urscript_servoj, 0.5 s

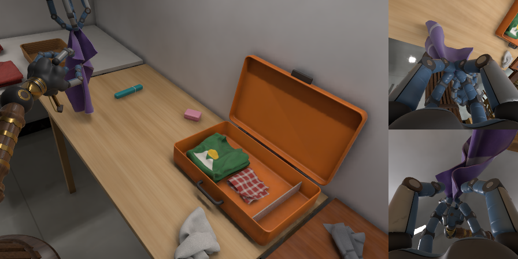R joints 94 19 -147 121 -33 -23 -21, 538 176 342, 75 66 -3, -58 67 46, 53, tips 0 -37 178, 36 0 178, 0 36 178, -35 0 178. L joints 67 88 -91 116 94 -76 -153, 620 283 424, 7 -25 -97, 93 -34 16, 10, tips 0 15 174, 8 2 171, -3 -15 174, -15 3 174. Torso joints 499. Base. Camera 242 -866 850, 53 59 -61, 78 -62 8
servoj([1.6378, 0.3238, -2.5597, 2.1178, -0.5725, -0.3982, -0.3674]) # right
rq_move(186) # right
set_thumb([0.000, -0.037, 0.178]) # right
set_index([0.036, 0.000, 0.178]) # right
set_middle([0.000, 0.036, 0.178]) # right
set_ring([-0.035, 0.000, 0.178]) # right
servoj([1.1691, 1.5387, -1.5885, 2.0249, 1.6433, -1.3286, -2.6630]) # left
rq_move(242) # left
set_thumb([0.000, 0.015, 0.174]) # left
set_index([0.008, 0.002, 0.171]) # left
set_middle([-0.003, -0.015, 0.174]) # left
set_ring([-0.015, 0.003, 0.174]) # left
set_torso([0.499])
set_base([0.000, 0.000, 0.0000])

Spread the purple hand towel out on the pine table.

servoj([1.6131, 0.2883, -2.5646, 2.0748, -0.7586, -0.4099, -0.2619]) # right
rq_move(184) # right
set_thumb([0.000, -0.037, 0.179]) # right
set_index([0.037, 0.000, 0.178]) # right
set_middle([0.000, 0.037, 0.178]) # right
set_ring([-0.037, 0.000, 0.179]) # right
rq_move(255) # left
set_thumb([0.000, 0.003, 0.166]) # left
set_index([-0.007, 0.000, 0.160]) # left
set_middle([0.000, 0.009, 0.159]) # left
set_ring([0.009, 0.000, 0.159]) # left
set_base([0.000, 0.000, -0.0002])
